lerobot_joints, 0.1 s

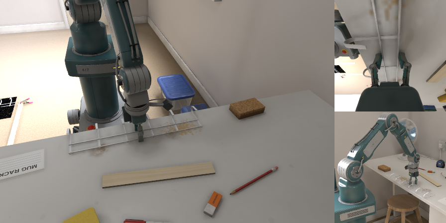R joints -15 45 101 0 34 100, 516 134 10, -1 0 -100, 100 7 0, 37. Camera 1046 83 534, -75 20 -63, 23 97 3
{"j1.pos": -15.0, "j2.pos": 45.0, "j3.pos": 101.3, "j4.pos": 0.5, "j5.pos": 33.8, "j6.pos": 100.4, "grip.pos": 53}

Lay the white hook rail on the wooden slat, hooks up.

{"j1.pos": -15.0, "j2.pos": 45.3, "j3.pos": 101.1, "j4.pos": 0.3, "j5.pos": 33.8, "j6.pos": 100.5, "grip.pos": 38}
